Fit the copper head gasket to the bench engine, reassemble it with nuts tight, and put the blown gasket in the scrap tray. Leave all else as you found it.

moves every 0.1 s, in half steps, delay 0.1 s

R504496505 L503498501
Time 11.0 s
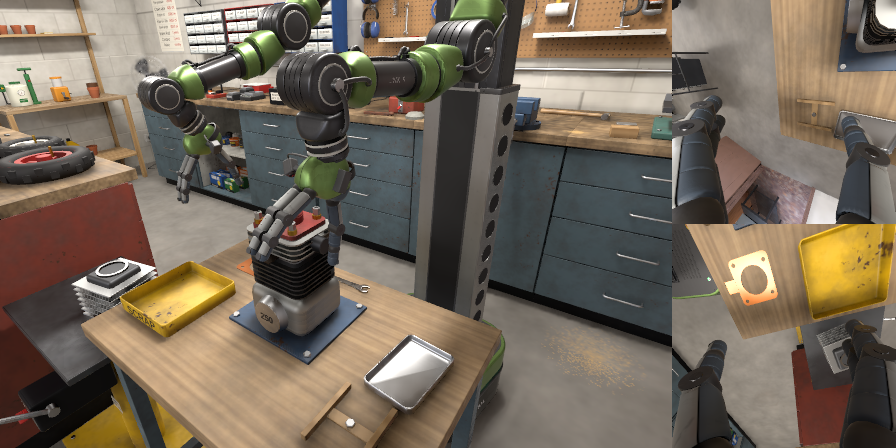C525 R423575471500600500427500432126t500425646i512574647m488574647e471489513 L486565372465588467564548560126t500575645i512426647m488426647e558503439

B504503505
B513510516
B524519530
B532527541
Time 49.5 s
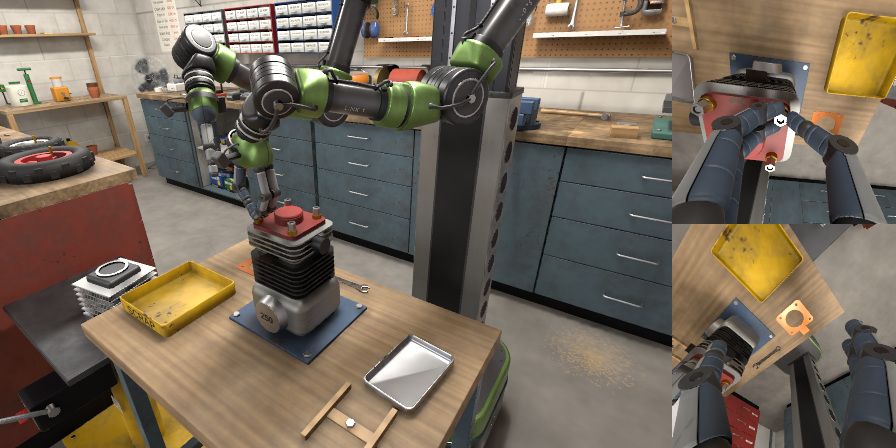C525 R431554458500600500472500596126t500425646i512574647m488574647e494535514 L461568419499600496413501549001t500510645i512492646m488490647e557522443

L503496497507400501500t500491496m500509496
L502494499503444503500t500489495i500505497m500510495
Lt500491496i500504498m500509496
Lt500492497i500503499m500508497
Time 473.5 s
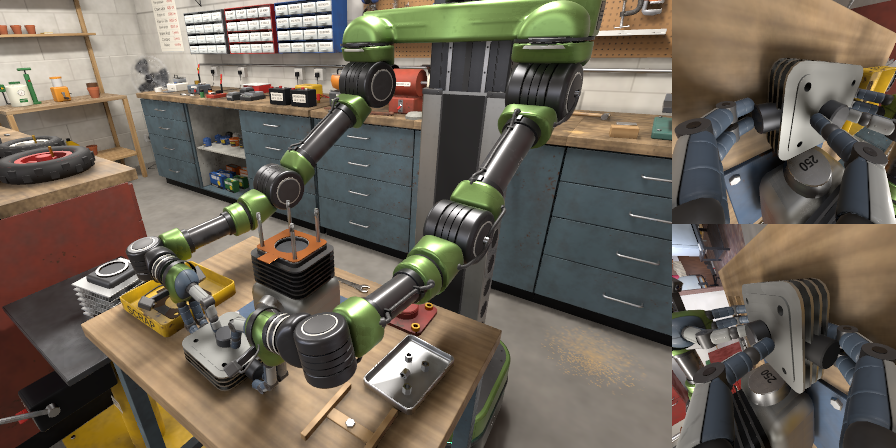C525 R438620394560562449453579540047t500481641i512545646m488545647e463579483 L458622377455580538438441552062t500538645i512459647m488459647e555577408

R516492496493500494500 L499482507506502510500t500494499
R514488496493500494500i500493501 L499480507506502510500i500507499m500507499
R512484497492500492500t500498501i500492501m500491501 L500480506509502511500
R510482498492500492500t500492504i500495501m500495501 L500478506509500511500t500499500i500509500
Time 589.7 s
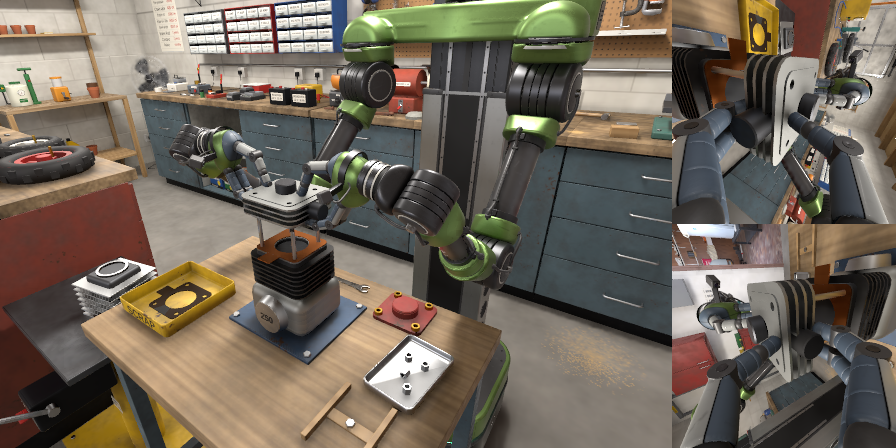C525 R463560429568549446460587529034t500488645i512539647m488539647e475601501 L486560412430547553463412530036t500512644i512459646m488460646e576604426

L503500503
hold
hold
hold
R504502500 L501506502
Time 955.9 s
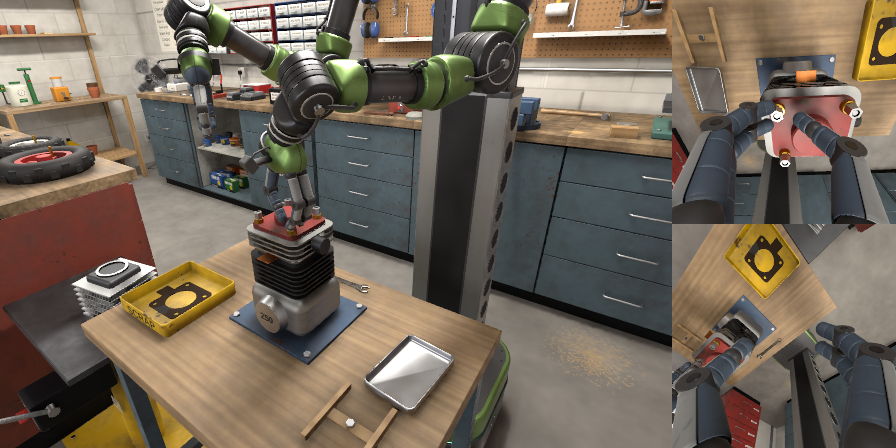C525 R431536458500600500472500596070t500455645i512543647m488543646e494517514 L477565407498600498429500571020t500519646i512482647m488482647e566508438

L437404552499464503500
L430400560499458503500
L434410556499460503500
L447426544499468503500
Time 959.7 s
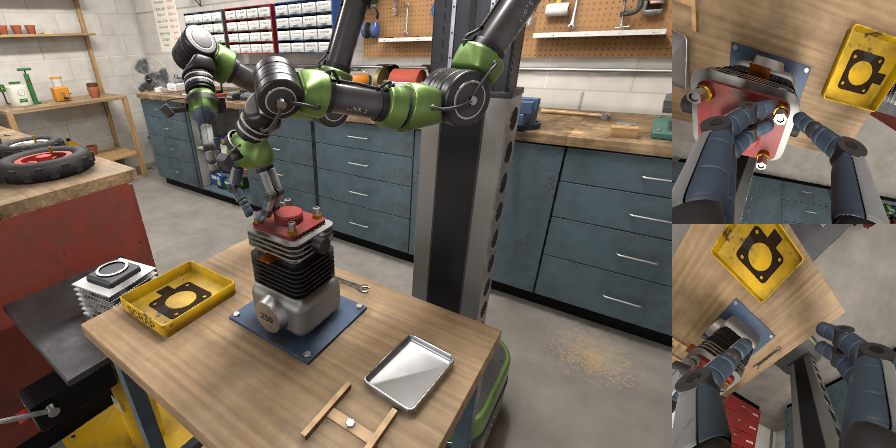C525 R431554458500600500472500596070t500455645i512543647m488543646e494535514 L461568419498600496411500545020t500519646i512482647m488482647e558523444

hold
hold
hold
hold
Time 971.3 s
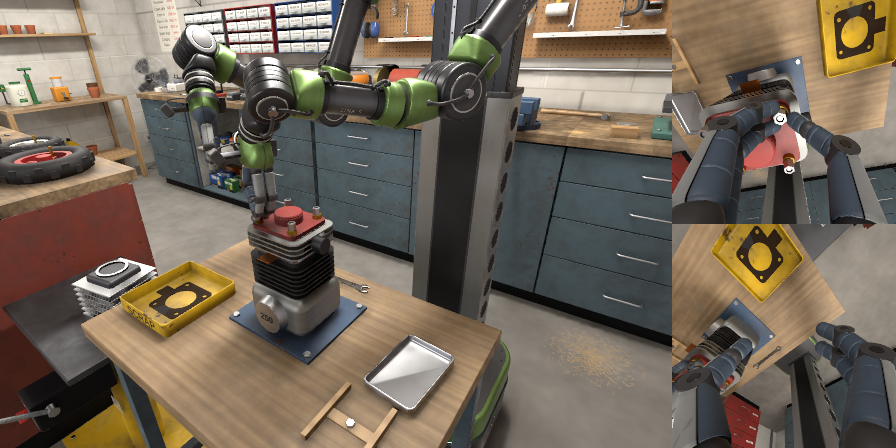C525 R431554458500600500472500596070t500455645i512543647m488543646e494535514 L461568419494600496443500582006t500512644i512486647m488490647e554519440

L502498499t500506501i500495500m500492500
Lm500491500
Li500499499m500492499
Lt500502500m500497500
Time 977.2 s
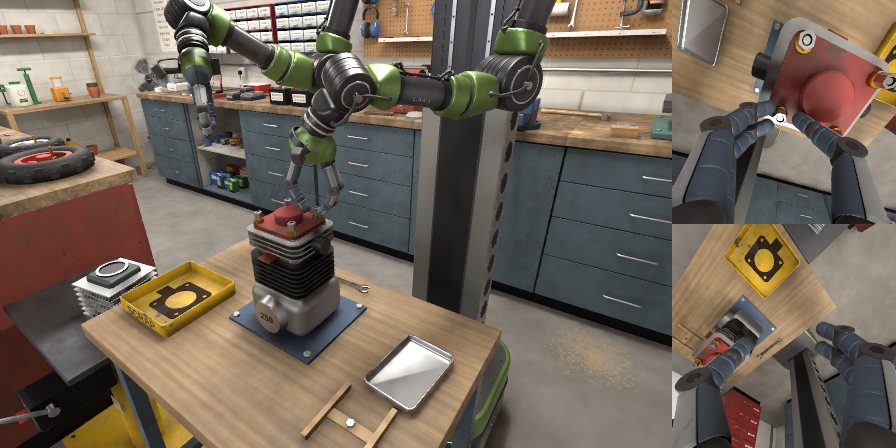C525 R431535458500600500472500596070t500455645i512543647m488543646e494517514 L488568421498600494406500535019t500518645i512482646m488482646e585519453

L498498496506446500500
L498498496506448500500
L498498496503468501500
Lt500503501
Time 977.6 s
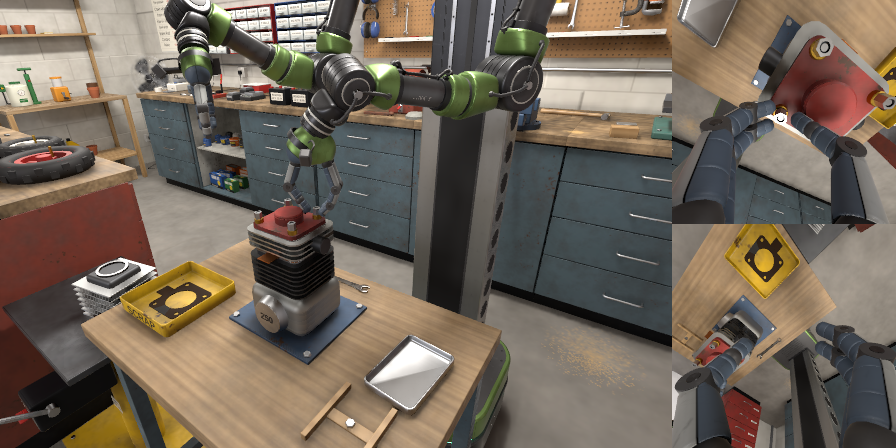C525 R431535458500600500472500596070t500455645i512543647m488543646e494517514 L488568421500600497401500513017t500516644i512482646m488482646e586519453

hold
hold
L499496498
hold
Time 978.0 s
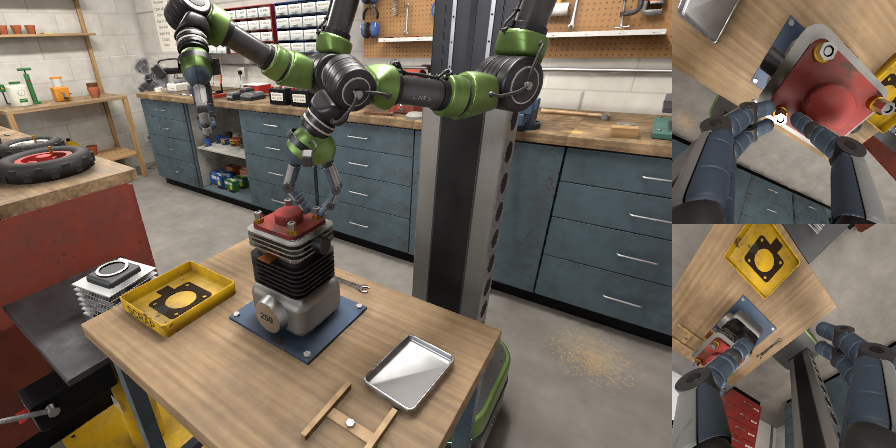C525 R431535458500600500472500596070t500455645i512543647m488543646e494517514 L488568421500600497401500510017t500516644i512482646m488482646e586519454

Lt500498501i500505500m500504500
L499498498
Lt500497501i500505500m500505500
L502500499500498500500t500497501i500505500m500505500
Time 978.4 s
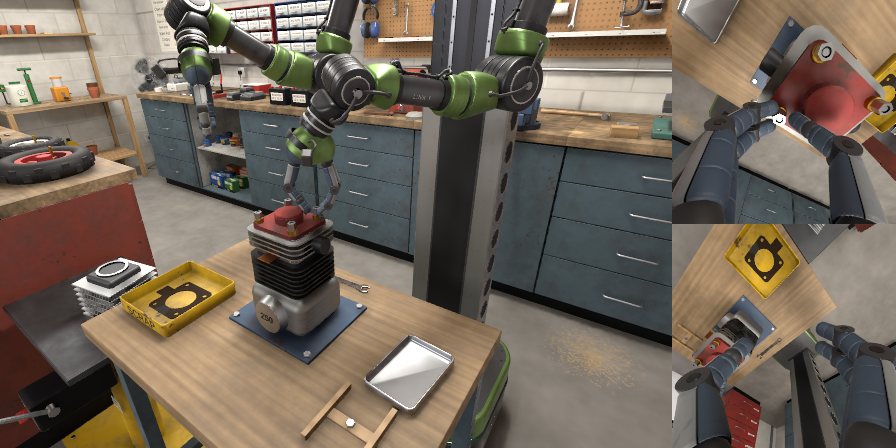C525 R431535458500600500472500596070t500455645i512543647m488543646e494517514 L488568421499600497401500510011t500513645i512486647m488485646e586519454

Lt500496500i500505500m500505500
Lt500496500i500505500m500505500
Lt500495500i500505500m500505500
Lt500501500i500503499m500500499
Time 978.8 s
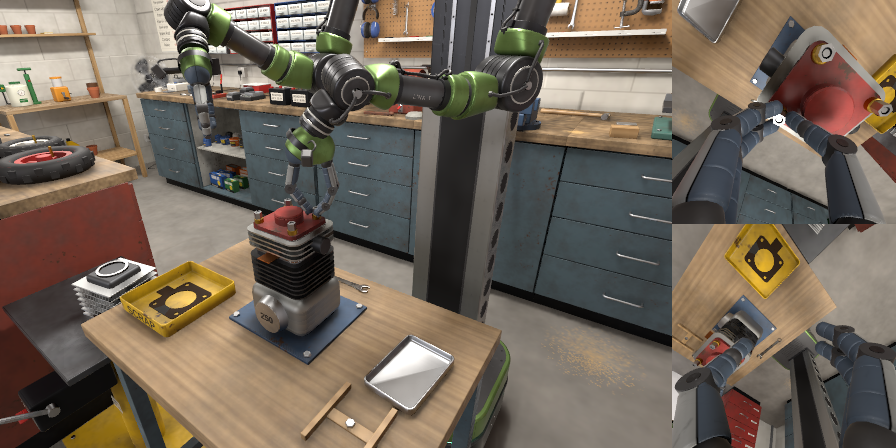C525 R431535458500600500472500596070t500455645i512543647m488543646e494517514 L488568421500600497400500510003t500509646i512490647m488488647e586519454

Lt500495497i500505497m500506497
Lt500488493i500510495m500511495
Lt500482490i500515493m500516493
Li500514494
Lm500517493
Lt500484492
Li500512495
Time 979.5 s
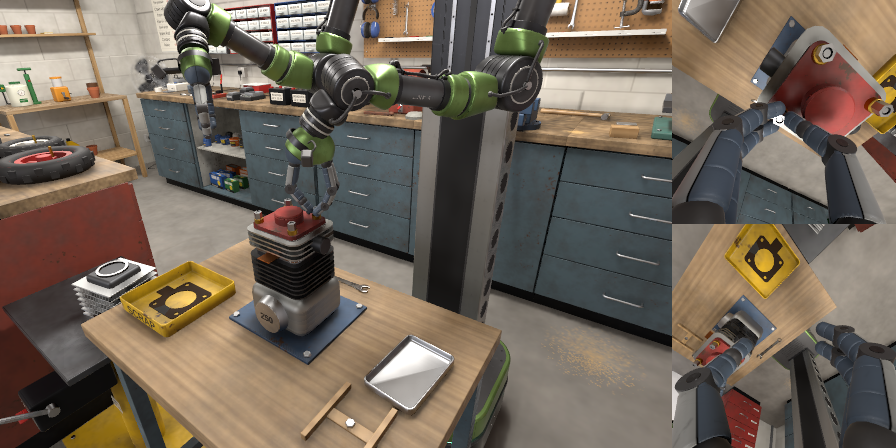C525 R431535458500600500472500596070t500455645i512543647m488543646e494517514 L488568421500600497400500509000t500508644i512493646m488488647e586519454

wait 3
L501500502499508503500
L501500502496528502500
L503500503494546502500
L503500503493560503500
L503500503492566506500
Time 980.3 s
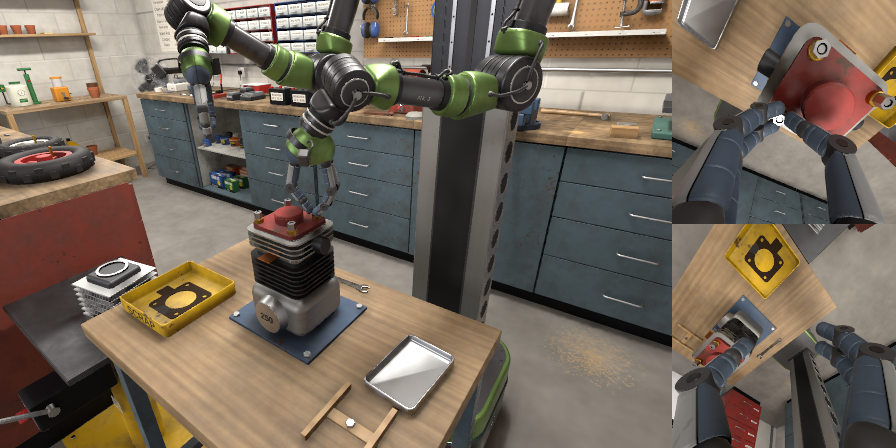C525 R431535458500600500472500596070t500455645i512543647m488543646e494517514 L488568421500600496402500520000t500508644i512492646m488489647e585519453

L503500503492568506500
L503500503493560505500t500483491i500514493m500513494
L503500501495540504500
hold
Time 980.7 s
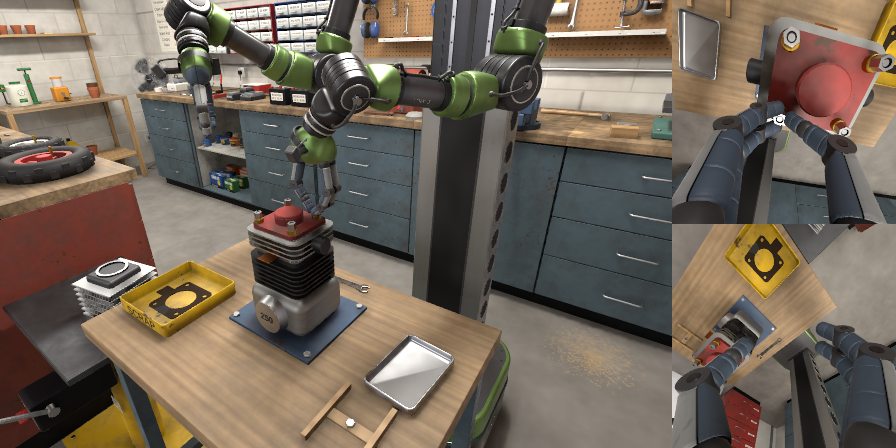C525 R431535458500600500472500596070t500455645i512543647m488543646e494517514 L488568422495600492415500553000t500508644i512491647m488491646e585518452

L502500499499508503500
hold
hold
L499500498502484499500t500486493i500513494m500511496
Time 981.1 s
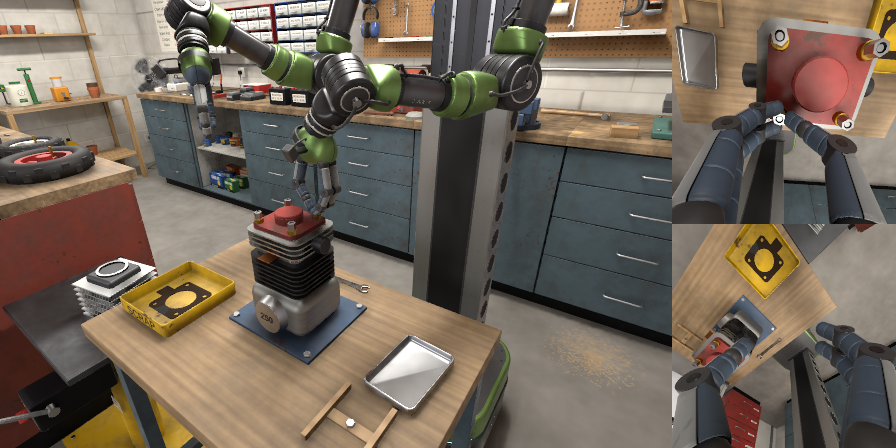C525 R431535458500600500472500596070t500455645i512543647m488543646e494517514 L488568422494600492420500560000t500508644i512491647m488491645e584518452

L499500498504468498500t500494497i500506498m500504498
L499500498502468499500t500501500i500499500m500499500
Lt500502500i500498500m500498500
Lt500503500i500497500m500497500
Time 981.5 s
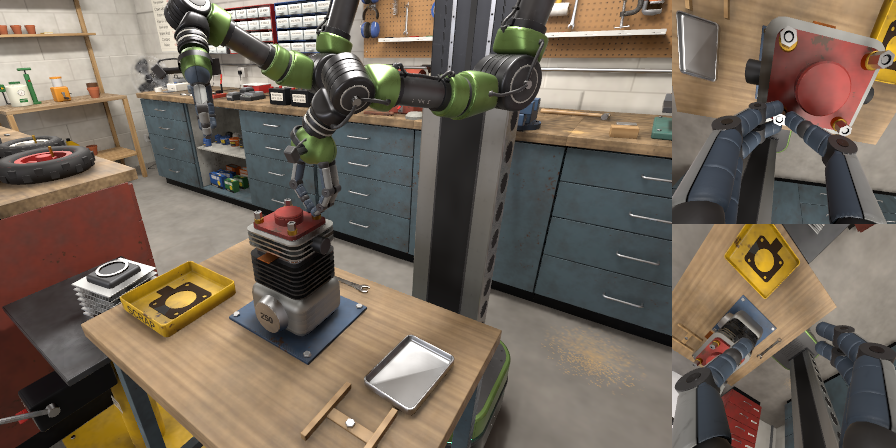C525 R431535458500600500472500596070t500455645i512543647m488543646e494517514 L488568422496600493414500550001t500509645i512490647m488491646e584518452

Lt500504500i500496500m500496500
L502498499500498500500t500507501i500492500m500492501
Lt500507500i500492499m500490501
Lt500505500i500496499m500490501
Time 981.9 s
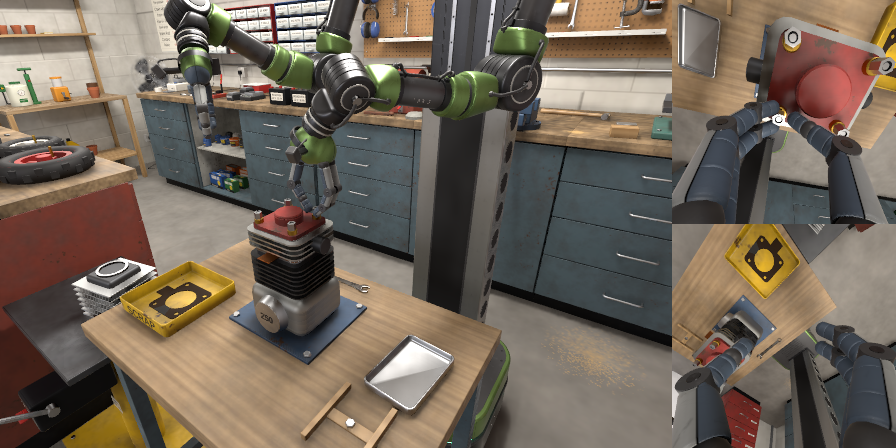C525 R431535458500600500472500596070t500455645i512543647m488543646e494517514 L488568422496600493412500547011t500514645i512485647m488487645e585518452

Lt500503500i500499500m500496501
Li500501500m500501500
Lt500503501m500503500
L503500501500494500500t500497501i500505500m500505500
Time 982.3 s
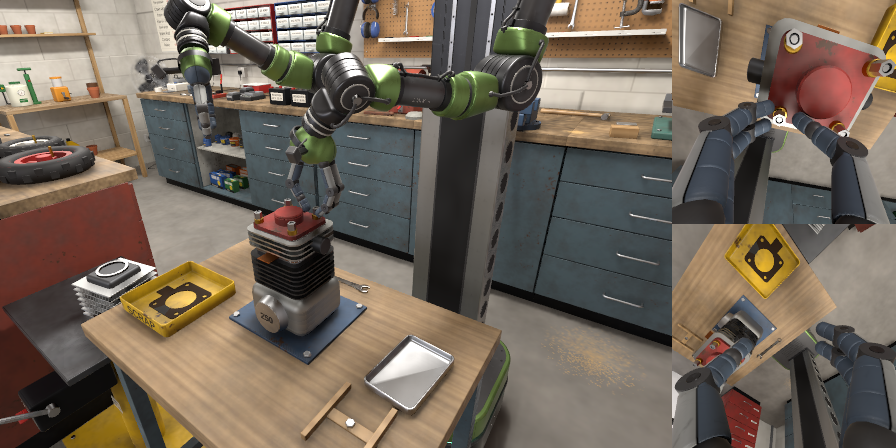C525 R431535458500600500472500596070t500455645i512543647m488543646e494517514 L488568421496600493412500547020t500518645i512481646m488480647e585518452

L502500499502482499500m500505500
L502500499502476499500t500496500i500505500m500505500
L502500499t500495500i500505500m500505500
Lt500495500i500505500m500505500
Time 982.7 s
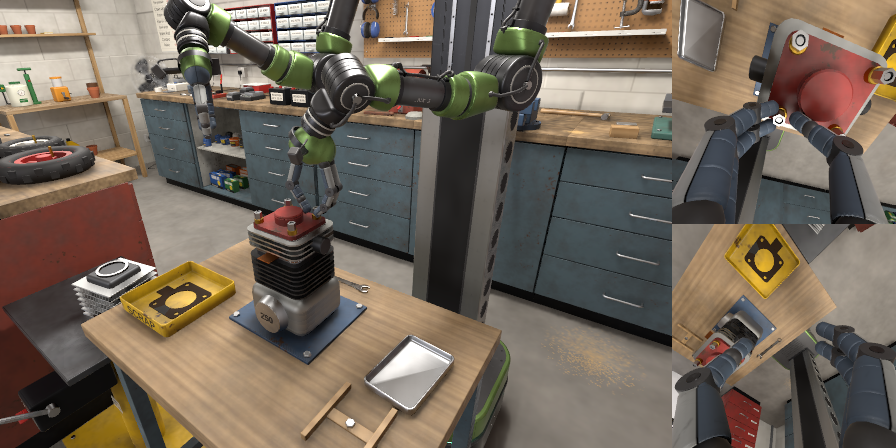C525 R431535458500600500472500596070t500455645i512543647m488543646e494517514 L488568421497600493408500539011t500514645i512486647m488485647e585518453

Lt500495500i500505500m500499500
Lt500495500i500505500
Lt500495500i500500499
L503500501501510502500t500497498i500503498m500506498
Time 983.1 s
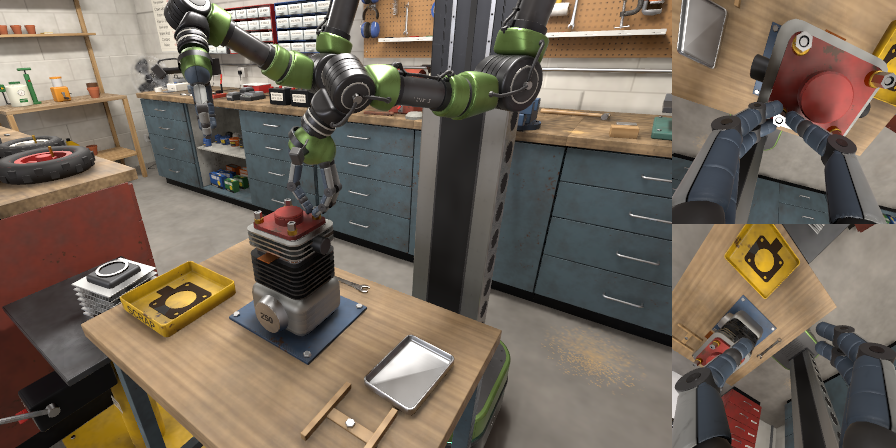C525 R431535458500600500472500596070t500455645i512543647m488543646e494517514 L488568421497600493407500537004t500509646i512490647m488485647e585519453

L505500502499530503500t500491495i500509496m500512496
L507498501495550504500t500485491i500515494m500517494
L505498502493562505500i500513495m500514495
L505498502493566505500t500488493i500511495m500510496
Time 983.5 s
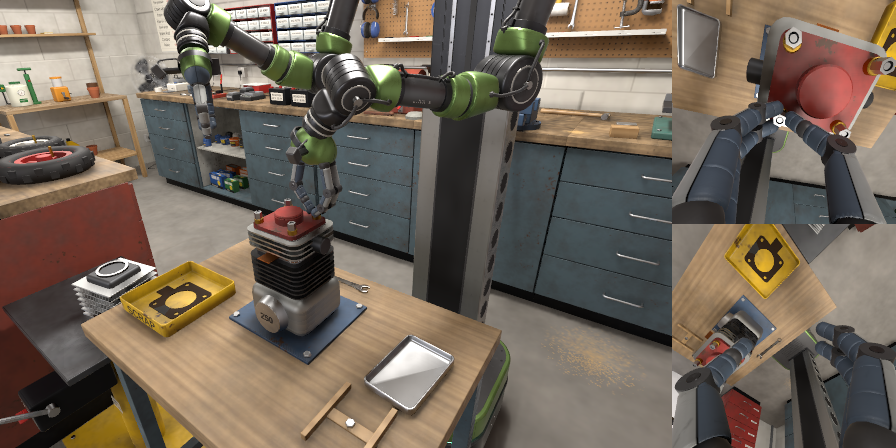C525 R431535458500600500472500596070t500455645i512543647m488543646e494517514 L488568421495600493415500552002t500508645i512491646m488488646e585518452

L505498502493566505500t500486492i500513494m500511495
L504498500496556506500t500484491i500515493m500513494
L502498499498536505500t500483491
Li500517492m500512495
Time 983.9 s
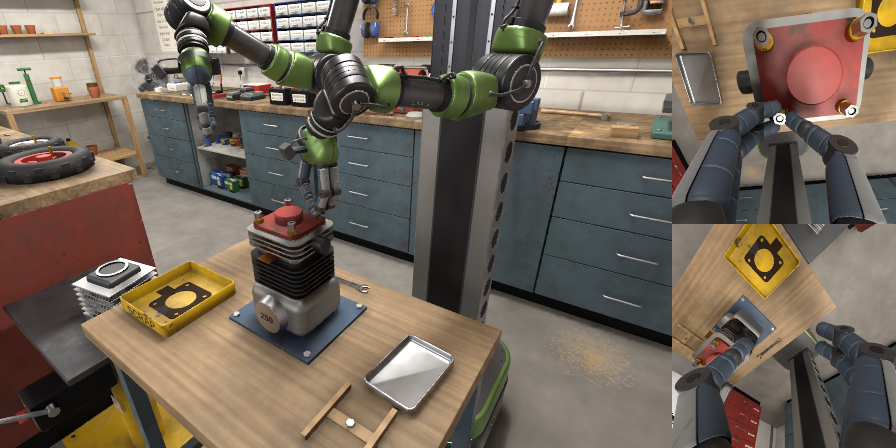C525 R431535458500600500472500596070t500455645i512543647m488543646e494517514 L489568422490599492437500577003t500509644i512488647m488489646e583518451

Li500518492
hold
hold
L498498496500482500500t500491496i500509497m500506498
L498498496502466499500t500499500i500501500m500501500
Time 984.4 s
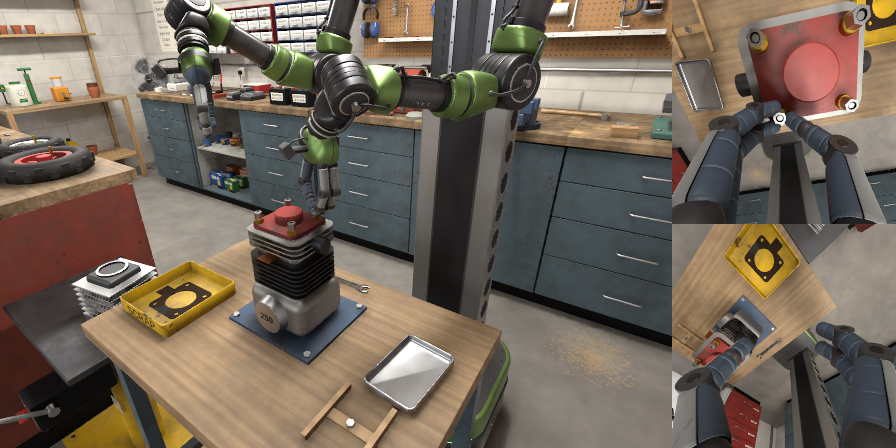C525 R431535458500600500472500596070t500455645i512543647m488543646e494517514 L489568422490599492440500580003t500509644i512488647m488489646e583518450

L498498496502466499500t500501500i500498500m500498500
Lt500503500i500497500m500497500
L499498498t500503500i500496500m500496500
Lt500507500i500495500m500494500
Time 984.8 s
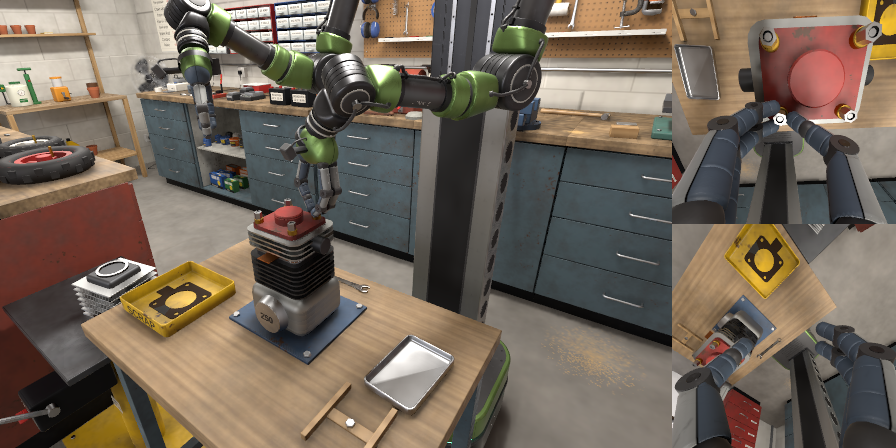C525 R431535458500600500472500596070t500455645i512543647m488543646e494517514 L489568422492599492429500570007t500511645i512487647m488487646e584518451

Lm500494500
Lt500505500m500495500
Lm500499500
Li500500499m500501500
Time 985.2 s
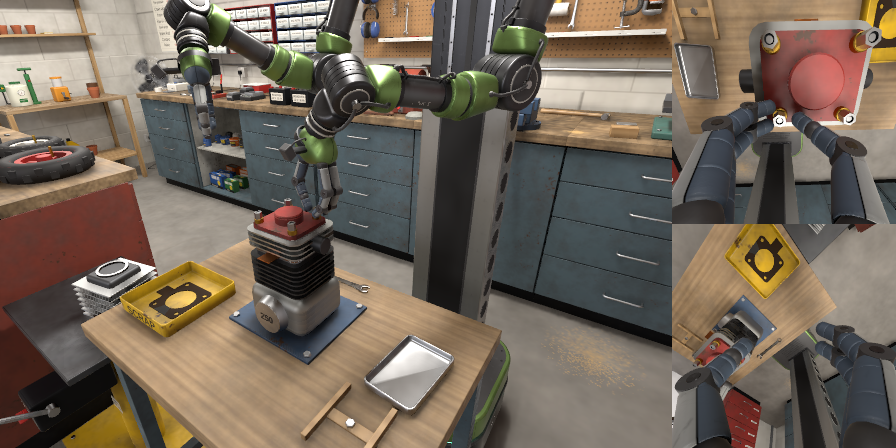C525 R431535458500600500472500596070t500455645i512543647m488543646e494517514 L488568422492599492428500569019t500518645i512482647m488481646e584518451

hold
hold
L502498499503466497500
L502498499507438495500
L501498502507438495500
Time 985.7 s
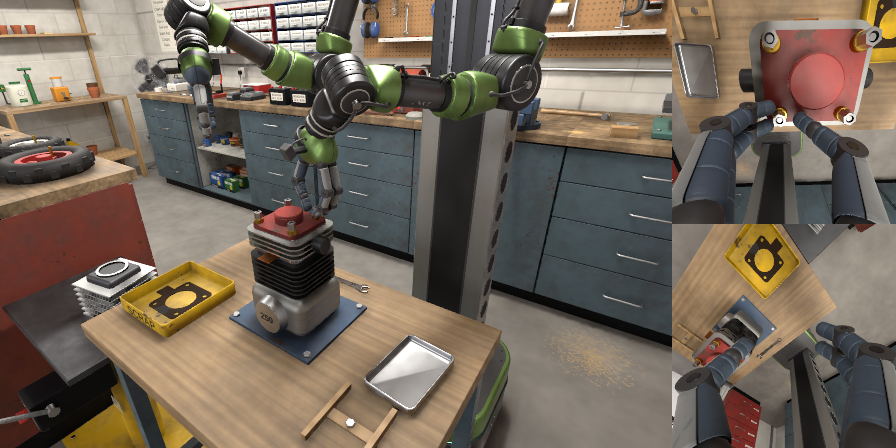C525 R431535458500600500472500596070t500455645i512543647m488543646e494517514 L488568422492599492426500567020t500519645i512482646m488482646e584518451

hold
hold
hold
L502498499
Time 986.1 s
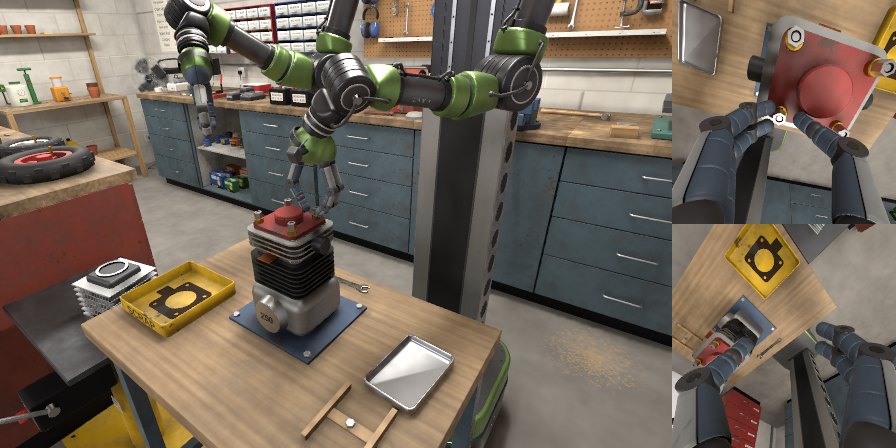C525 R431535458500600500472500596070t500455645i512543647m488543646e494517514 L488568422497600493411500545020t500519645i512482646m488482646e585518452

hold
hold
hold
L502498499t500501501
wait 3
L502500499t500495500i500504500m500504500
L502502499
Lt500495500i500504500m500504500
